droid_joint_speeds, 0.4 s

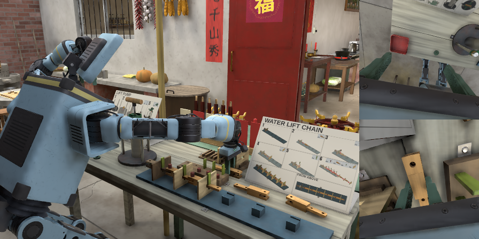R joints 125 60 -107 66 97 -76 96, 569 -530 8, 0 0 -100, -100 2 0, 27. L joints 161 54 -85 109 -54 115 -116, 389 270 368, 0 0 -100, 0 -100 0, 110. Torso joints 321. Base. Camera -575 -1212 648, 73 62 -29, 65 -76 -2

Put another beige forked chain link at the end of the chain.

[0.12, 0.05, 0.05, 0.07, -0.03, -0.16, -0.07, 1.00, 0.00, 0.00, 0.00, 0.00, 0.00, 0.00, 0.00, 0.00, 0.000, 0.000, 0.000, 0.000]
